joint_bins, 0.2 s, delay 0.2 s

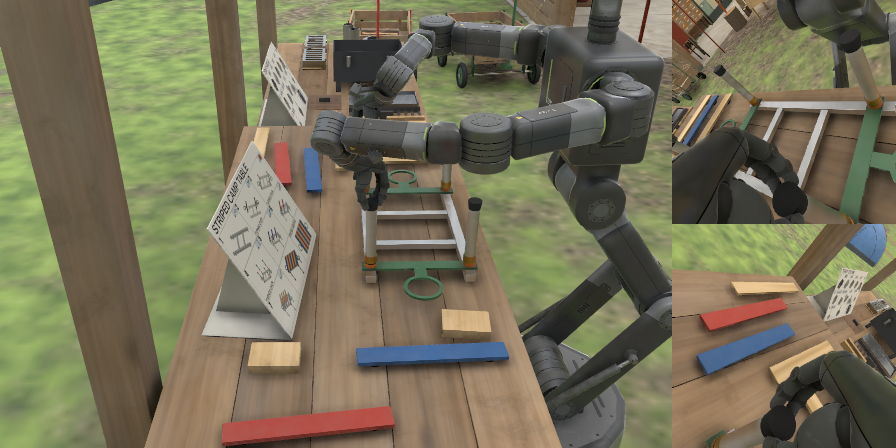R joints 90 32 -94 98 58 -108 123, 511 -199 1003, 0 -1 -100, 49 -87 1, 22, tips 15 28 124, 24 65 125, 6 65 125, -10 43 56, -22 41 50. L joints 88 25 -91 48 125 -102 -108, 520 180 1003, -3 0 -100, 69 73 -2, 22, tips 15 -28 124, 25 -64 125, 6 -64 125, -10 -43 56, -22 -42 51. Torso joints 343. Base. Camera 617 1492 1717, -1 -86 -51, -100 2 -1

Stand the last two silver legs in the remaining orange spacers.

130 151 126 150 114 169 71 73 128 126 128 128 130 128 128 130 128 128 128 128 128 128 128 126 158 130 173 124 181 196 71 128 129 128 128 126 128 128 126 128 128 128 128 128 128 128 128 128 128 128
